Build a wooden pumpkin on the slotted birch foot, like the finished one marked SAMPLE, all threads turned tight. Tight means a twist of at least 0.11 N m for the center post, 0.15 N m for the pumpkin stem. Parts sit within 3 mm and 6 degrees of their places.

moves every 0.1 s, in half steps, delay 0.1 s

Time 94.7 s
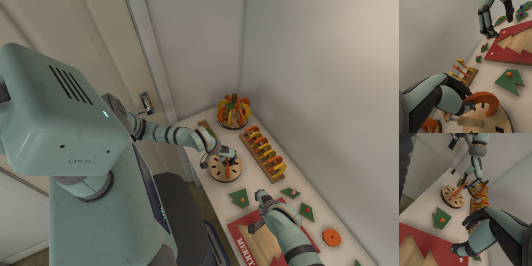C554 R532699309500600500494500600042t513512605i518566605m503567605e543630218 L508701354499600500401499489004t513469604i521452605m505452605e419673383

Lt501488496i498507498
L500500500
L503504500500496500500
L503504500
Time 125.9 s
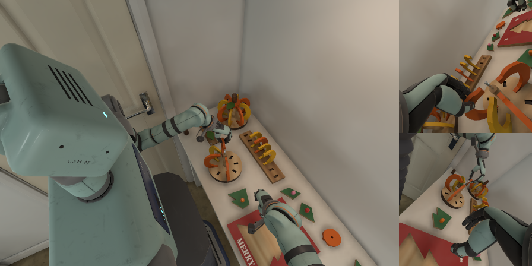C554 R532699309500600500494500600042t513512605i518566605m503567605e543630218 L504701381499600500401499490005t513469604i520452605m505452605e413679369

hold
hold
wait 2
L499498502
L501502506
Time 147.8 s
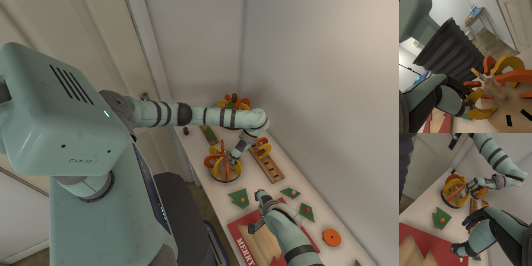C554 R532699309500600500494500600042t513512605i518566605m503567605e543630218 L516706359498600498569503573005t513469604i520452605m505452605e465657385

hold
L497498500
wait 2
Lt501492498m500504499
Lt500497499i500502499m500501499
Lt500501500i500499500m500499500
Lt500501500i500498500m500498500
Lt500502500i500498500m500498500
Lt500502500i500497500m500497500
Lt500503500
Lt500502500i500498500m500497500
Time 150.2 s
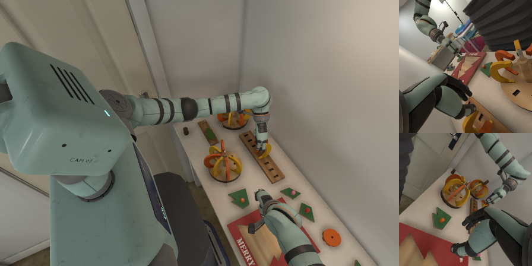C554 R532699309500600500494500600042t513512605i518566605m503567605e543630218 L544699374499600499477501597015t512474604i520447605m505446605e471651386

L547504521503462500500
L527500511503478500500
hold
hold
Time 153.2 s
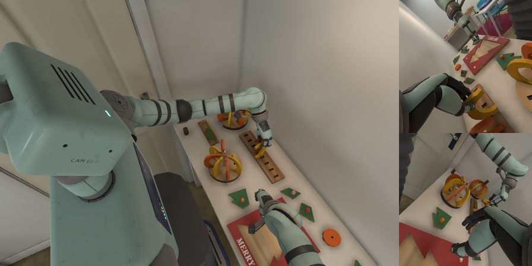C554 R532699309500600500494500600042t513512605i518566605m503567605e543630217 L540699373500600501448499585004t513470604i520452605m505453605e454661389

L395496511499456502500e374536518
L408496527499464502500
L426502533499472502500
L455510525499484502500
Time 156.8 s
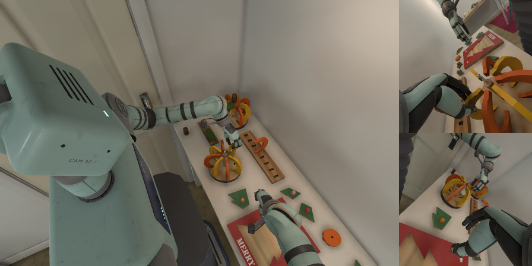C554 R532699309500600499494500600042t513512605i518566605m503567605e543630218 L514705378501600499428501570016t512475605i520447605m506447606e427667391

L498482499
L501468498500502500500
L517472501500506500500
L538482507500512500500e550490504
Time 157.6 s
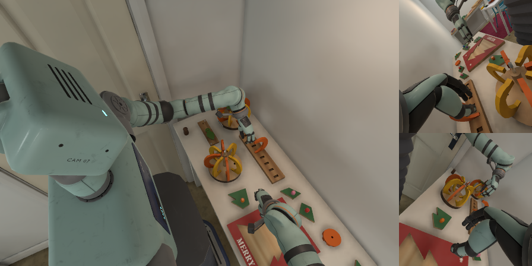C554 R532699309500600499494501600042t513512605i518566605m503567605e543630218 L535700383500600499448501585016t512475604i520447605m506446606e454658392

L577494509503526500500
L549494505502514497500
L520496503502506497500
hold
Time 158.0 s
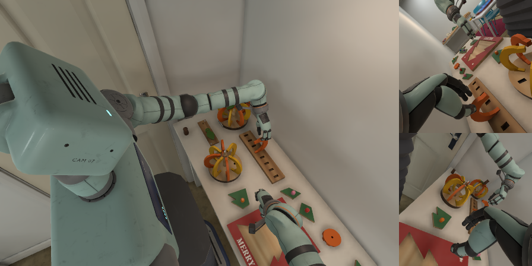C554 R533699309500600500494500600042t513512605i518566605m503567605e543630217 L547700384500600499460501592016t512475604i520447605m506446606e471649388

hold
hold
hold
hold
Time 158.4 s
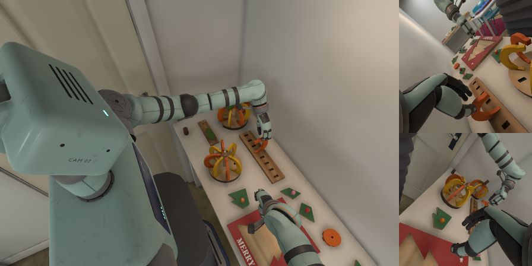C554 R532699309500600499494500600042t513512605i518566605m503567605e543630218 L547700385500600500460500592016t512475604i520447605m506446606e471649388

L497508498
L497518498500502500500
L497522498
L497520498500500500500
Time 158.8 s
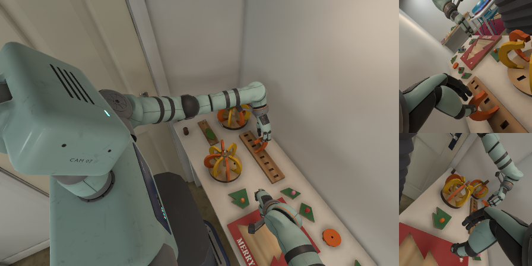C554 R532699309500600500494500600042t513512605i518566605m503567605e543630218 L547704385500600500460500592016t512475604i520447605m506446606e472650386

L498512499
hold
hold
L496496499t501497500i500502500m500504500
Lt501494500i500505500m500506500
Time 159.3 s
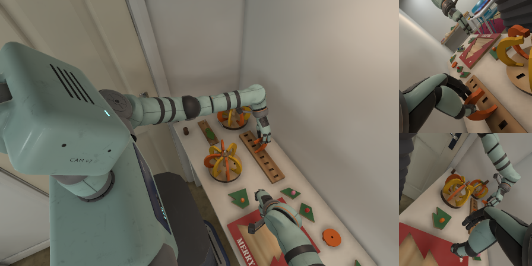C554 R532699309500600500494500600042t513512605i518566605m503567605e543630218 L547706384500600500460500592016t512475605i520447605m506447606e472650386

hold
Lt500495500i500505500m500506500
Lt499500500i500505500m500502500
Lt500497499i499501500m500502499
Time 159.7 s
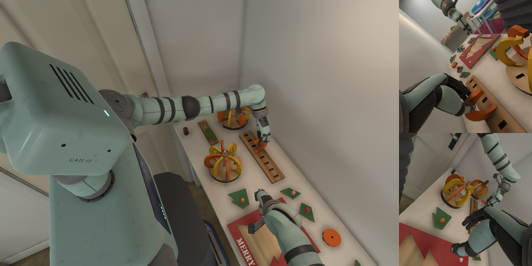C554 R532699309500600500494500600042t513512605i518566605m503567605e543630218 L547706384500600500460500592007t513471605i521451606m506452606e472650386

Lt501492497i499502499m499503498
Lt501486495i499503498m499505497
L498492499i499505498m499506497
L498474499i499506498
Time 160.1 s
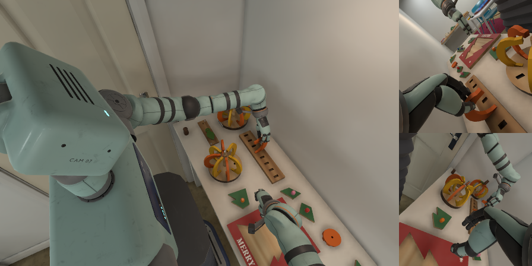C554 R532699309500600500494500600042t513512605i518566605m503567605e543630218 L547706384500600500460500592005t513469604i520452605m505453606e472650386

L494458498
L477462490500504500500
L456474478500510500500m500507497
L430484463500520500500
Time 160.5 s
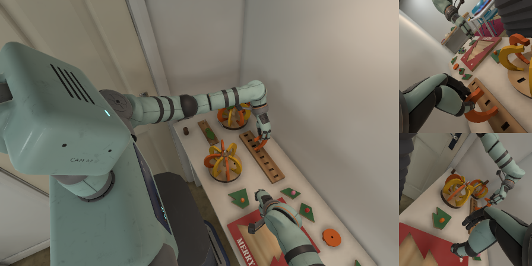C554 R532699309500600500494500600042t513512605i518566605m503567605e543630218 L544699383500600500462500593004t513469604i520452605m505453606e466652389

L410490452500530500500
L405498449499534502500
L413506452499530502500
L439512467499520502500
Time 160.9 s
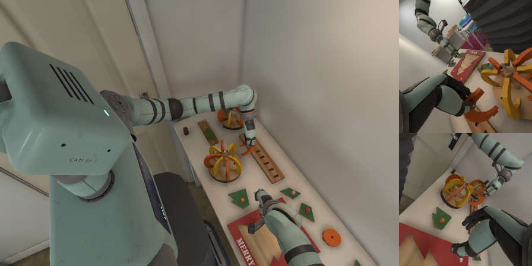C554 R532699309500600500494500600042t513512605i518566605m503567605e543630218 L526698373501600501483499599004t513469604i520452605m505453606e451659393

L468516483499510502500
L488510493
hold
L498498499
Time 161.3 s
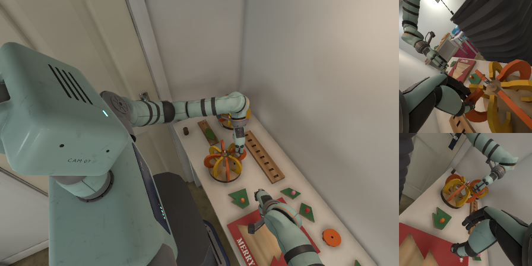C554 R532699309500600500494500600042t513512605i518566605m503567605e543630218 L519701369500600501489499599004t513469604i520452605m505453606e448661393

hold
L497498498
L498500493500504500500
L499502492500508500500
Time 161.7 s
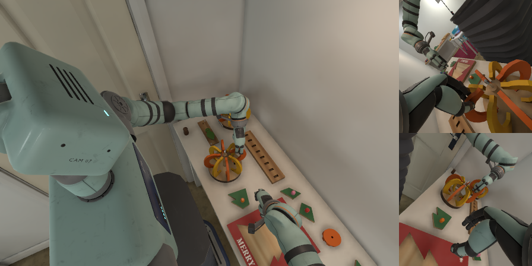C554 R532699309500600500494500600042t513512605i518566605m503567605e543630218 L519701369500600501491499600004t513469604i520452605m505453606e448661393

L499502492500506500500
hold
L500498497
L498496499
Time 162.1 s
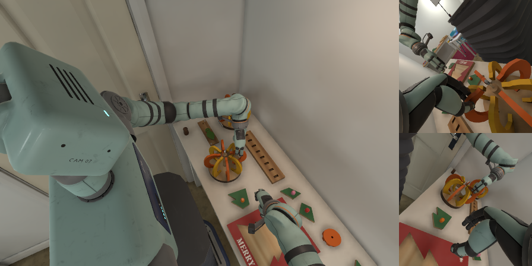C554 R532699309500600500494500600042t513512605i518566605m503567605e543630218 L520702368500600501493499600004t513469604i520452605m505453606e449661392

hold
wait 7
L498500499
hold
L498500499
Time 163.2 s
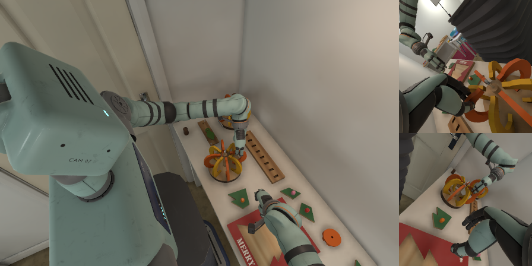C554 R532699309500600500494500600042t513512605i518566605m503567605e543630218 L520702368500600501493499600004t513469604i520452605m505453606e449661392

L497500500
L497502500
L497504500
L499504502497502500500
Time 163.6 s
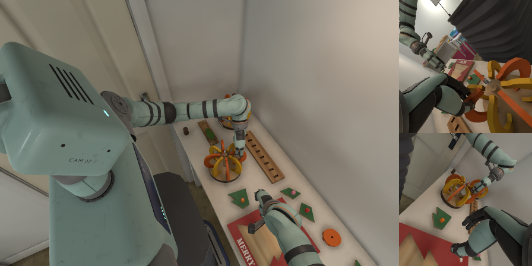C554 R532699309500600500494500600042t513512605i518566605m503567605e543630218 L519703368500600501493499600004t513469604i520452605m505453606e449661392

L498506503494506498500
L496506505494506498500
L496506505494504498500
L498504503
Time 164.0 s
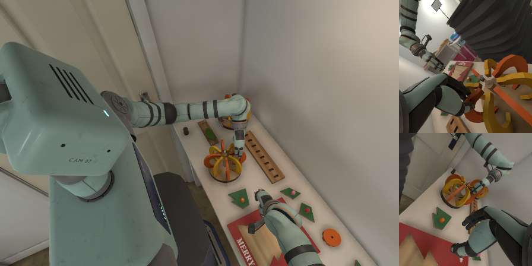C554 R532699309500600500494500600042t513512605i518566605m503567605e543630218 L519705369501600496497504600004t513469604i520452605m505453606e449662391

hold
hold
R505478497500500497500 Lt501491497m500505497
R515462491501500493500 L498498499500502500500t500496499i499502499m500502499
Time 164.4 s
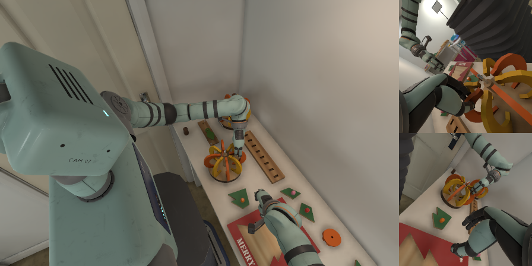C554 R533697308501600499494501600042t513512605i518566605m503567605e544628217 L519706369501600496497504600004t513469604i520452605m505453606e449662391

R536472483502498491500 Lt500501500i500499500m500499500
R559494473500498490500 L498494499500500500500t500501500
R578518465501498493500 L498480499t500502500i500498500m500498500
R589538461501498496500 L494464501500498500500t500499500i500500499m499500500
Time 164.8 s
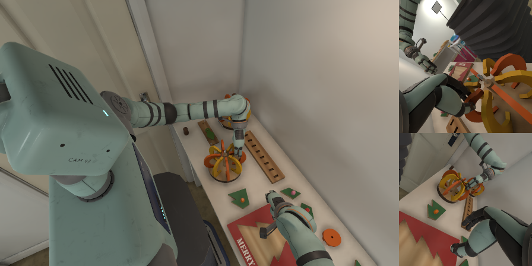C554 R546696303507600500492500600042t513512605i518566605m503567605e544623213 L519704369501600495498505600008t513472604i520451605m505451606e449661392

R593548459500498497500 L480460510502490501500t500501500i500498500m500498500
R593550459499498502500e495524503 L460460519500480503500t500502500i500497500m500496500
R592552460499496504500 L433458534499468502500t500509500i500492501m500491500
R588556462499496504500 L413458543499456502500t500514500i500487500m500487500
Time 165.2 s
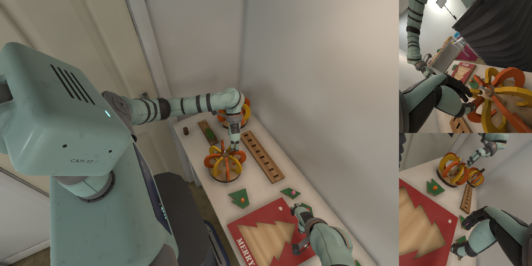C554 R568708294505600500490500600042t513512605i518566605m503567605e543628214 L511695374501600496483504598015t513474604i520447605m505447606e437659398

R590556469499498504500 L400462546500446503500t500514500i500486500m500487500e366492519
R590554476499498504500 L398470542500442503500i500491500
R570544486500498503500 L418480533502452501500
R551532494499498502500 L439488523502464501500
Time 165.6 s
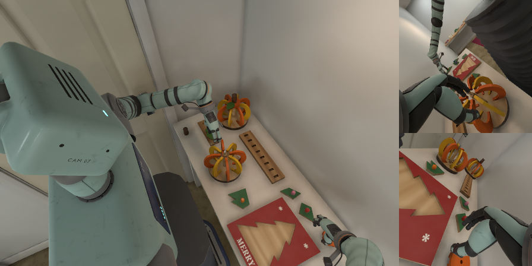C554 R586720289501600501489499599042t513512605i518566605m503567605e540641228 L490689382502600498446503584041t512487604i520434606m505434606e408657400

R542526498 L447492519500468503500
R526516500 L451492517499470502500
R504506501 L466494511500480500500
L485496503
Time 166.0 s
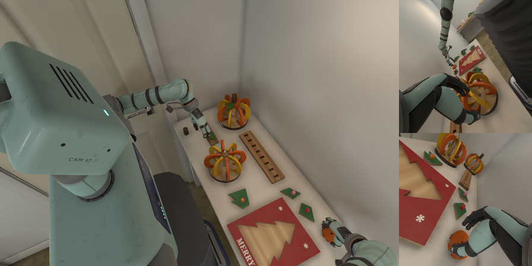C554 R593724289500600500488500599042t513512605i518566605m503567605e538644246 L481687386501600498429502571042t512488604i520434606m505434606e394654396

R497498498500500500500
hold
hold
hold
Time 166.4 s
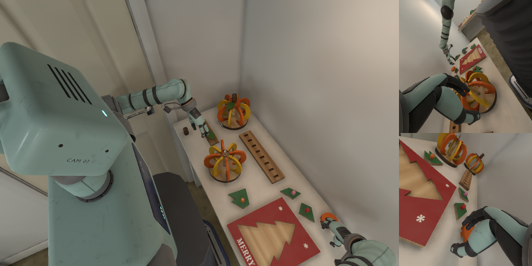C554 R593724289500600500488500599042t513512605i518566605m503567605e538644247 L480687386501600498429502570042t512488604i520434606m505434606e394654396

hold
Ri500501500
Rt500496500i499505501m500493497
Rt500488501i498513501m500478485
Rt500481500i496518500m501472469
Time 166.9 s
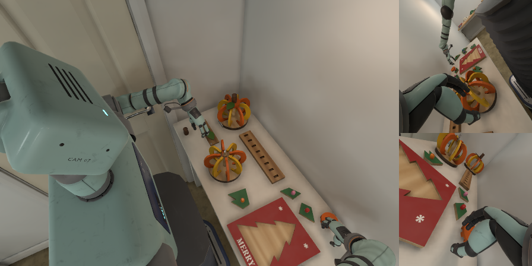C554 R593724289500600500488500599043t513510605i517570606m503562603e538644247 L480687386501600498429502570042t512488604i520434606m505434606e394654396

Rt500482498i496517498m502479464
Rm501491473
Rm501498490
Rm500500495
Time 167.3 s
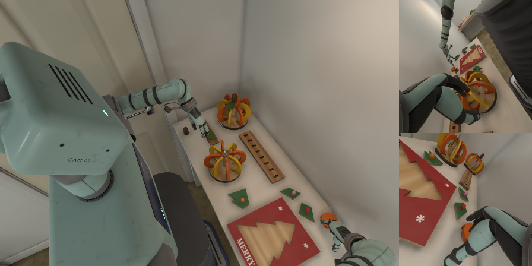C554 R593724289500600500488500599059t513491604i513588604m505537565e538644247 L480687386501600498429502570042t512488604i520434606m505434606e394654396

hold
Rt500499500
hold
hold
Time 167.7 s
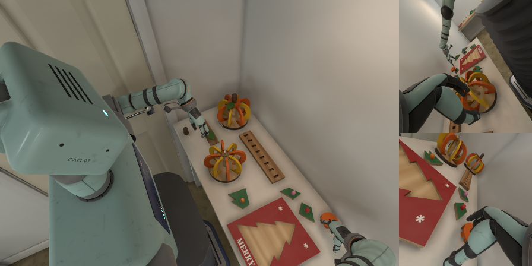C554 R593724289500600500488500599061t513489603i513588604m505537562e538644247 L480687386501600498429502570042t512488604i520434606m505434606e394654396

hold
R500492497500500490500
R495486496502500481500
R485486493503500477500
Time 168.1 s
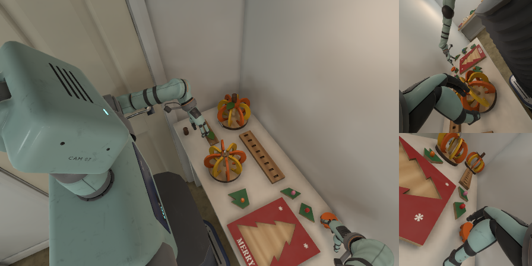C554 R593723289507600500489501599060t513489603i513588604m505537562e539644236 L480687386501600498429502570042t512488604i520434606m505434606e394654396

R482488494504500475500
R478494493504500472500
R474500495505500468500t500501500i500501500e496486441
R478502503504498472500
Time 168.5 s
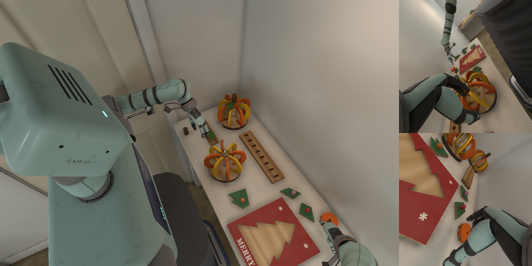C554 R589722288529596503489501599060t513490603i513588604m505537562e539641219 L480687386501600498429502570042t512488604i520434606m505434606e394654397

R489500514503498480500i500499500
R515494532502500501500t500504501i500499500
R543490552497502526500t500505501i500496501
R550494552494502536500t500506502i500495502
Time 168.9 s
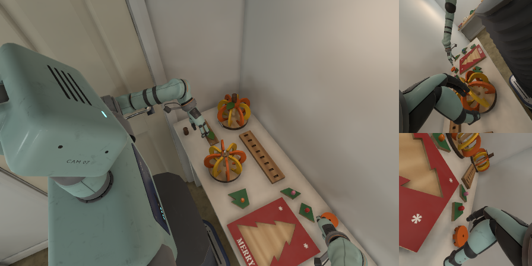C554 R593722295528596503489500599056t513493604i513586604m505537562e540642228 L480687386501600498429502570042t512488604i520434606m505434606e394654397

R536500536497500530500t500509501i500490502m500500499
R510502516500500516500t500502500i500497500m501500500
Rt500504501i500496501
Rt500497499i500503499
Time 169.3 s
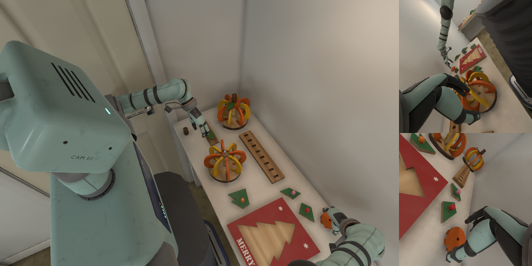C554 R597722300514599502489500599047t513499605i513580606m506537562e538644250 L480688387501600498429502570042t512488604i520434606m505434606e394654397

Rt500498499
R498496496t500498499m499500500
hold
hold
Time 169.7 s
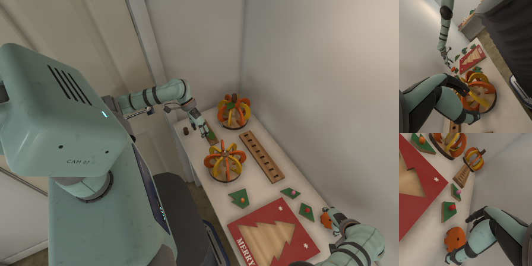C554 R597722300514599502489500599050t513497604i513582605m505537562e538644250 L480687386501600498429502570042t512488604i520434606m505434606e394654397

hold
hold
R500498500500500490500
R503500502502500481500
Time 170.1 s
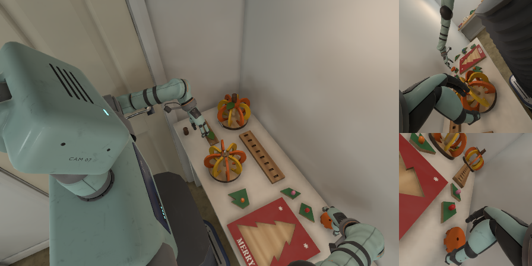C554 R597722300517598501489501599050t513497604i513582605m505537562e538644247 L480687386501600498429502570042t512488604i520434606m505434606e394654397

R505500504503500477500
R506500505503500477500
R508498506503500477500
R505500507503500477500
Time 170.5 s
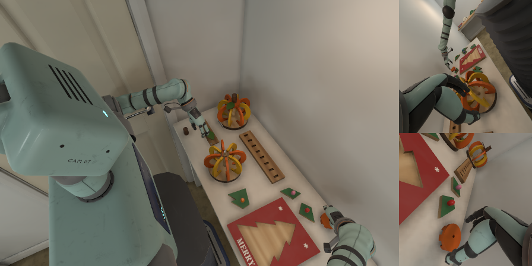C554 R599723302534594503489501599050t513497604i513582605m505537562e538645240 L480687386501600498429502570042t512488604i520434606m505434606e394654397

R505500507503500477500
R506502505503500477500
R505518504504500482500
R503532502503500487500
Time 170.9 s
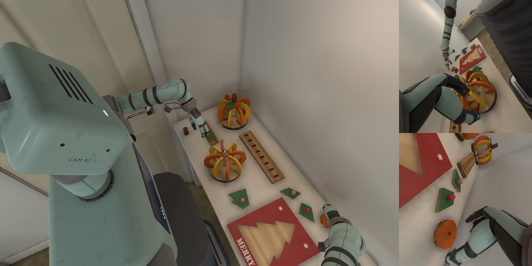C554 R601725304548587505489500599050t513497604i513582605m505537562e536648239 L480687386501600498429502570042t512488604i520434606m505434606e394654397

R503538500
R498538499t500503500i500497500
R494524498t500505500i500494500
R496506499t500505500
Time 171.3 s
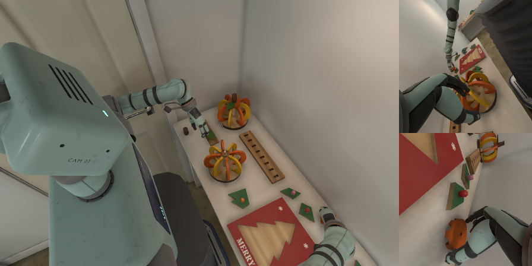C554 R601733304551586506489500599046t513499605i513579605m505537562e531653249 L480687386501600498429502570042t512488604i520434606m505434606e394654397

Rt500505500i500495500
Rt500505500i500494500
Rt500505500
Rt500501500i500499500
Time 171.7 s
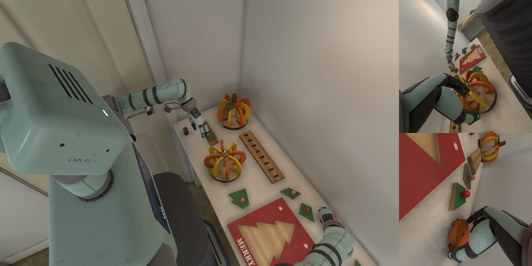C554 R602733304551586506489500599039t513504604i513573605m505537562e531653250 L480687386501600498429502570042t512488604i520434606m505434606e394654397

Rt500507500i500492500m500500499
Rt501516499i501483499m500500497
Rt501523498i502477497
Rt502520499i502480498m500500497
R500490497t502521497i502481497m500500497
R500480497t502522497i502479497
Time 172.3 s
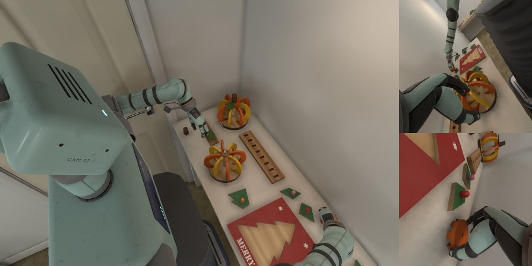C554 R602732304551586506489500599034t513507605i513569605m505537559e532653249 L480687386501600498429502570042t512488604i520434606m505434606e394654397

R499458502499498502500t501523497m501500497e526474447
R493438509499498504500i502477496e539454444
R481434528501496506500e538444464
R469436549499494507500m500500498e533442493
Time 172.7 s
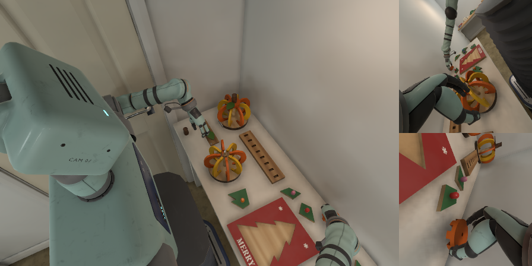C554 R601723306550587505488500599033t513507605i513569605m506537556e539644239 L480687386501600498429502570042t512488604i520434606m505434606e394654397

R447448568499492507500e529442515
R427462580501490506500e527438531 Le504506495
R421470568500490503500m500501498e526430541
R422474551500490503500
